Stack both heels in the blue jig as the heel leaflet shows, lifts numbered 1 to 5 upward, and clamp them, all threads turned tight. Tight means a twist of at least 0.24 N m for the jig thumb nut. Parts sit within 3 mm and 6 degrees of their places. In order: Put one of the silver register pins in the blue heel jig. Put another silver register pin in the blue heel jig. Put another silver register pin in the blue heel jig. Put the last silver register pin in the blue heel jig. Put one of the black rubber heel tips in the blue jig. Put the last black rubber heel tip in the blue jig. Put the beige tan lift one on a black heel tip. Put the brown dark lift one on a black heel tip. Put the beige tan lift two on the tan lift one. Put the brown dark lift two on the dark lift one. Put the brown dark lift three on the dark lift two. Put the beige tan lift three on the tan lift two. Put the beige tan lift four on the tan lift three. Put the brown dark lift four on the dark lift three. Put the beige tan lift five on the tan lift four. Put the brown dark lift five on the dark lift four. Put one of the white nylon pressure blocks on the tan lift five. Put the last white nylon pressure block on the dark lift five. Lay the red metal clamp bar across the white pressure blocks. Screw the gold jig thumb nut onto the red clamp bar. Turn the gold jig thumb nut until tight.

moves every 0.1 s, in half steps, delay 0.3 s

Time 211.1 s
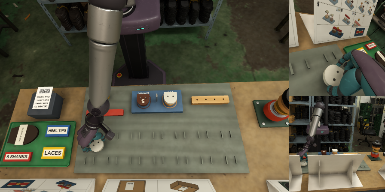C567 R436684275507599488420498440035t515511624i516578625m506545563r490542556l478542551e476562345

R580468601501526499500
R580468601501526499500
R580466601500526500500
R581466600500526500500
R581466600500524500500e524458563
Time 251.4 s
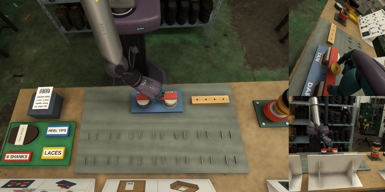C567 R495668321500600501597500474037t515513624i514587626m507544574r490540566l479539560e457539365

R485500558i502495500
R510500558
R534500545i502501501
R547500521i501503500
R548500491i500504500
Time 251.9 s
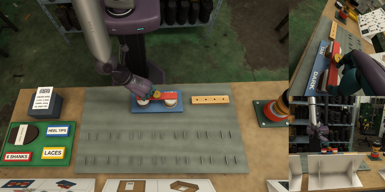C567 R489668327500600500596500473032t515513624i515576625m507544574r490540566l479539560e453537369

R535500467i499506500
R514500446i498508501
R485500441i498507500
R459500451i498502500
R446500481i498496500
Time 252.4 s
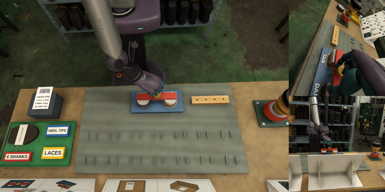C567 R498668326500600501597500475034t515513624i517582626m507544574r490540566l479539560e457538367

R446498512i498493500
R459498538i500491500
R483498557i502489500
R510500564i502491500e487488518
R537500551i502497500
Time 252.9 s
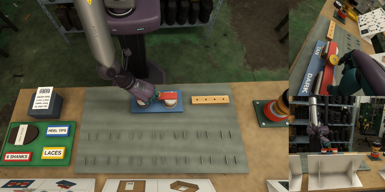C567 R489668321500600500596500473037t515513624i512586625m507544574r490540566l479539560e454539366

R547502521
R547500490i501503500
R534500466i500506501
R512498448i499509501
R485498441i498510501
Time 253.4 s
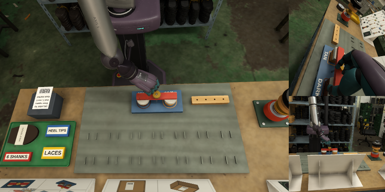C567 R495668330500600501597500474030t515513624i516572625m507544574r490540566l479539560e455537368

R457500449i497504500
R445500479i498497500
R445500510i498493500
R459498538i500491500
R481500557i501490500
